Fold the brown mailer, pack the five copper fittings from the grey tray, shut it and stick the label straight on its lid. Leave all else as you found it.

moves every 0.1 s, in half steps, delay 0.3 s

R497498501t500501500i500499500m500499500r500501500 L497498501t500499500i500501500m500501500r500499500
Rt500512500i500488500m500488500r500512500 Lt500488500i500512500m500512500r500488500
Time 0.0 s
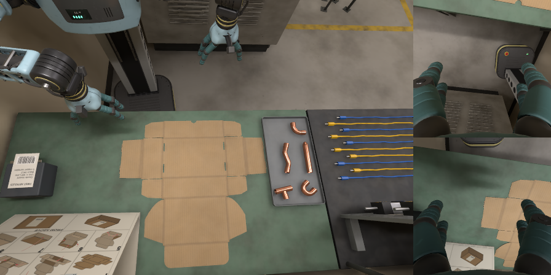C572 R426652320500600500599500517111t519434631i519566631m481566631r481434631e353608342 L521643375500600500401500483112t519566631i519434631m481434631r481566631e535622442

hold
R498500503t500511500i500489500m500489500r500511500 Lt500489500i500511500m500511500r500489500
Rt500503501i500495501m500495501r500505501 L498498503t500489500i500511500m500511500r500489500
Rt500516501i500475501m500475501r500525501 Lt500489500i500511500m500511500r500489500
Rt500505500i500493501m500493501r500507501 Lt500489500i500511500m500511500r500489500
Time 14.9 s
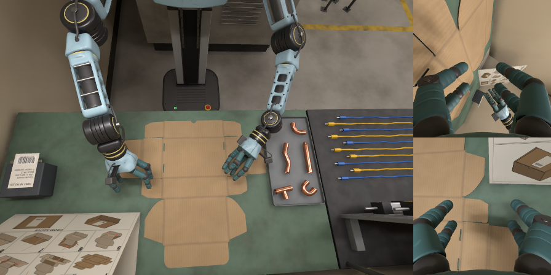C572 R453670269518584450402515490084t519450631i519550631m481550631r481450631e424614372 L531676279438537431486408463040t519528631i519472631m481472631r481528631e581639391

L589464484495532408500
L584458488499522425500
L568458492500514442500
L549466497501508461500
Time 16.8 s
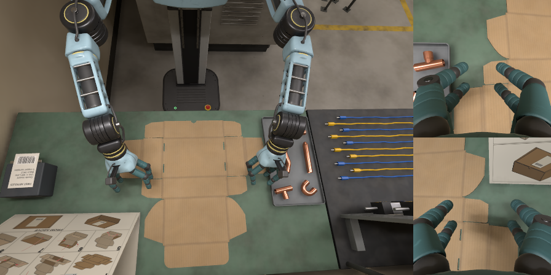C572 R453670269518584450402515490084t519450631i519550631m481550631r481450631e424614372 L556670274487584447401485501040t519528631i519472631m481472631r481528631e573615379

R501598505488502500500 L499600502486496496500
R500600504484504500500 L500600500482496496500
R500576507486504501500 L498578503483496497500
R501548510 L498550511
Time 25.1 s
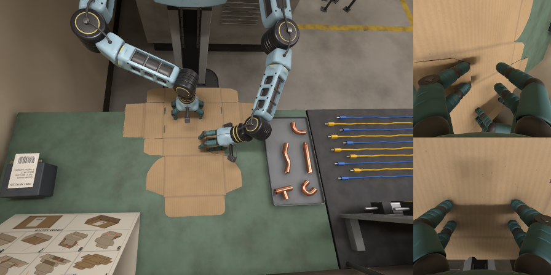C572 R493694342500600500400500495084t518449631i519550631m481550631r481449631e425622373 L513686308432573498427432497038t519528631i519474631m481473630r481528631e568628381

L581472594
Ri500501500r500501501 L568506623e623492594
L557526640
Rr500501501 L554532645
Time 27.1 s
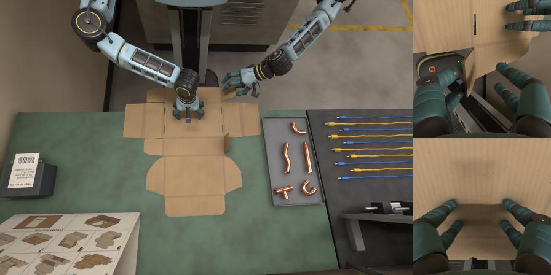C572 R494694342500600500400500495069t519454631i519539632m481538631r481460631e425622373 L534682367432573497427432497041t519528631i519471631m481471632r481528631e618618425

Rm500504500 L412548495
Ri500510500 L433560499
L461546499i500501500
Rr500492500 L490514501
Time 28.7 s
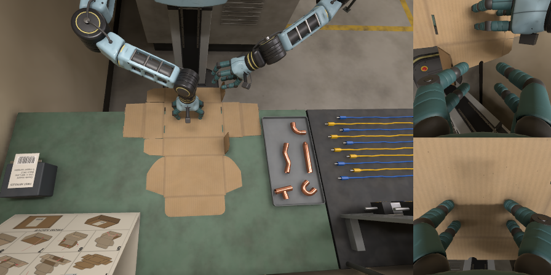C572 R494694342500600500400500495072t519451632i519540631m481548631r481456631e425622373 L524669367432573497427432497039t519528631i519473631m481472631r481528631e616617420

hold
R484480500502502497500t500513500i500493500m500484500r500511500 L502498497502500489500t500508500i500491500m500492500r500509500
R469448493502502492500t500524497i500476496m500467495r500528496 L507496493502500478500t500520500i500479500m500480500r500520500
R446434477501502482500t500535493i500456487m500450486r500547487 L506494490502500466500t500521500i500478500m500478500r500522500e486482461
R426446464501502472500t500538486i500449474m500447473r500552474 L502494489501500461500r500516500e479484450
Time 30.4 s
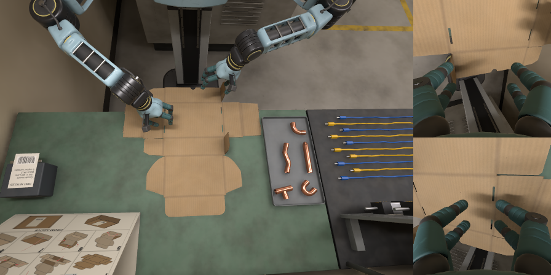C572 R470679329531595501405531496039t519472631i519528631m481528631r481472631e399619382 L520670362465593499407464497084t519550631i519450631m481450631r481550631e605615401

hold
hold
R483496490500500493500 L491500499500500493500
R465494476499500486500 L480502497500500488500
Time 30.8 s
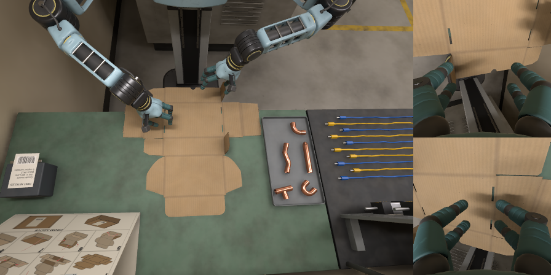C572 R470679329531595501405531496039t519472631i519528631m481528631r481472631e399619382 L519670362465593499407464497084t519550631i519450631m481450631r481550631e605615401

R442492460499500471500 L465506493501500479500
R428492449498500461500 L454512486501500472500
R423496446495500455500 L446522481501500468500
R427500446493498454500 L444534480499500467500
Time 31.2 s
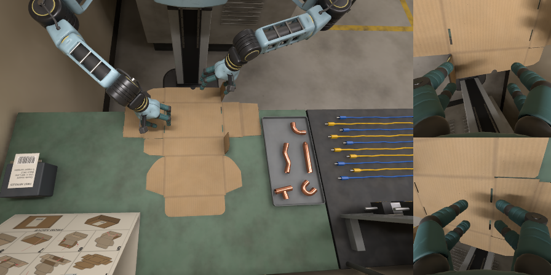C572 R468679327534594501406534496039t519472631i519528631m481528631r481472631e397620383 L518670361468595499405468497084t519550631i519450631m481450631r481550631e603615398

R436506447491498453500 L451554484500500469500
R441508447493498454500 L461574488501500472500
R444510450492498455500 L475588492500500481500
R448512454491500457500 L486592496497500489500
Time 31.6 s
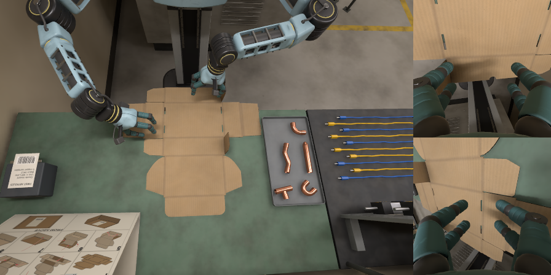C572 R456678318557582500418557494040t519472631i519528631m481528631r481472631e393623387 L510674358485599500401485496084t519550631i519450631m481450631r481550631e589614386

R470520472492502471500 L497570501491500495500
R492526490 L501544505485500498500
R506530501496504500500 L502520508481500500500
R509528505 L502510508478500501500
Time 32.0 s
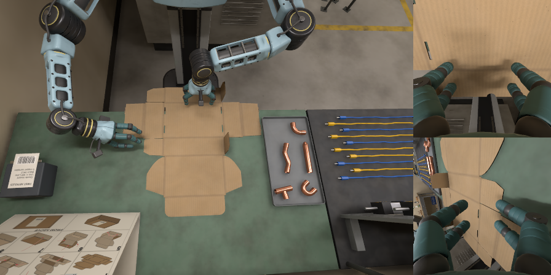C572 R445679308578562498438578490040t519472631i519528631m481528631r481472631e400629384 L504689356499600501400499496084t519550631i519450631m481450631r481550631e575619381

R509530505496504502500 L500508507478500498500
R512528503 L501508505479500499500
R531520503499500502500 L501506503487500499500
R553508504502498501500 L501502503
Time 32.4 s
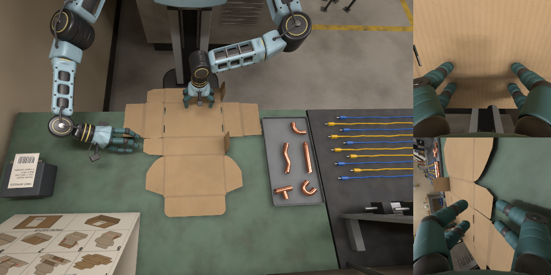C572 R444684306582557495442581489040t519472631i519528631m481528631r481472631e405632383 L504694356500600490400500496084t519550631i519450631m481450631r481551631e576621381

R567500506503496499500
R567498506504494498500 L502498501503500499500
R546498505 L504492498518500501500
L503482490532500501500
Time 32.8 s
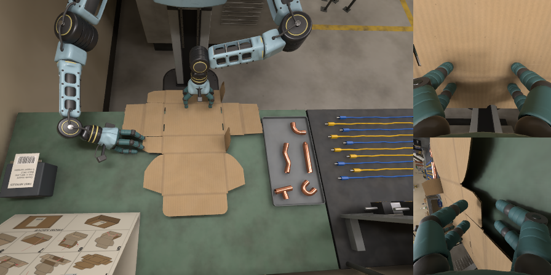C572 R449689306581558494442581489040t519472631i519528631m481528631r481472631e407634383 L504695356501598481400500496084t519550631i519450631m481450631r481551631e576622382

L506470471532500501500
L510460450521500501500
L519468427509500501500
L526482415
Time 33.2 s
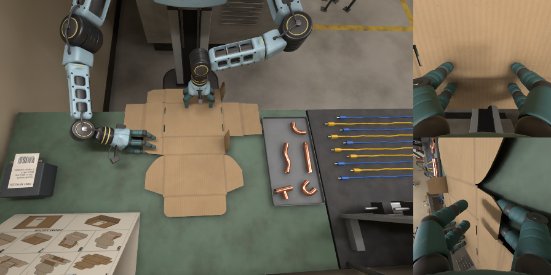C572 R458689306582557497443581489040t519472631i519528631m481528631r481472631e410634381 L504694356500600490400500496084t519550631i519450631m481450631r481551631e576621381

L528508419
L524526433
L516538458
Ri500499501 L509538482
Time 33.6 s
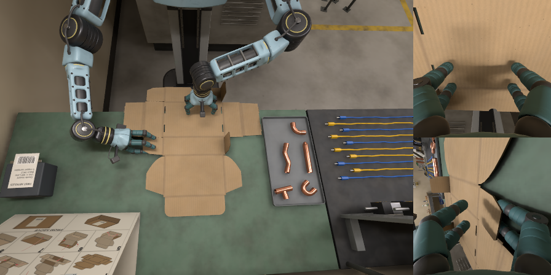C572 R458689306582557497443581489040t519472631i519529631m481528631r481472631e410634381 L507689344500600501400500496084t519550631i519450631m481450631r481551631e573619380

L502526497
hold
Ri500497500
hold
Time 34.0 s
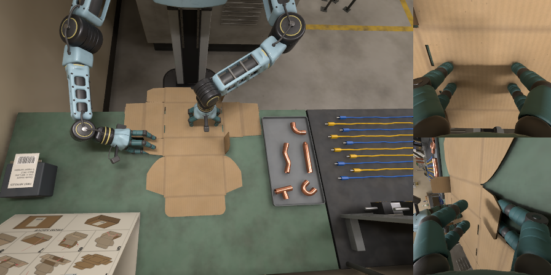C572 R458689306582557497443581489041t519472631i519529631m481528631r481472631e410634381 L510694335500600501400500496085t518551631i519450631m481450631r481551631e570621380

L503516502m500500501
Ri500497499
Ri500496499
R504498500
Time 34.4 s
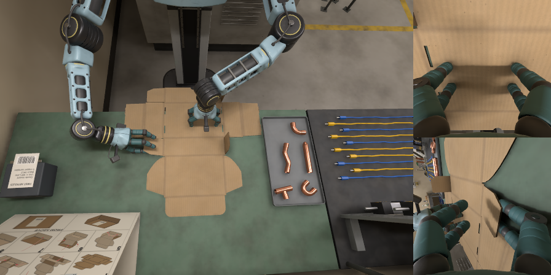C572 R457688307582557497443581489041t519472631i519529632m481528631r481472631e410634381 L510694335500600500400499496085t518550631i519449631m481449631r481551631e569621380

R505498499 Li500501501
Ri500497499 Lt501501500
R504500498
Lr500500501
hold
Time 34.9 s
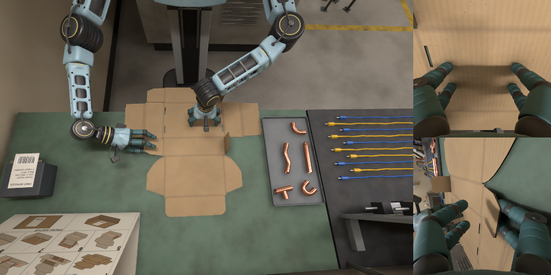C572 R458688307582557497443581489040t519472631i519528631m481528631r481472631e411634381 L510694335500600500400500496085t518550631i519449631m481449631r481551631e569621379

hold
R517476499505502519500 Lt500501500
R537456497510502537500
R567440498513502536500
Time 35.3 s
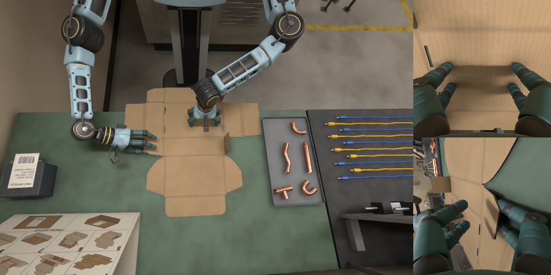C572 R458689306582557497443582489039t519472631i519527631m481528631r481472631e412634381 L510694335500600500400500496085t519551631i519449631m481449631r481551631e569621379

R587442499513500524500
R606466503509500512500i500499499 Li500502500
R612498505i500499500 L503516502m500501500
R602538506502500501500 Lt499500500
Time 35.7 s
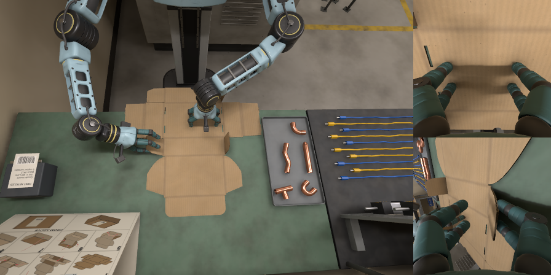C572 R463683306572569500431572494039t519472631i519527631m481528631r481472631e409629379 L510694335500600500400500496086t519551631i519449631m481449631r481550631e569621379

R581562505
R549554504 Lt499499500
R518524501
R479464499i500501500
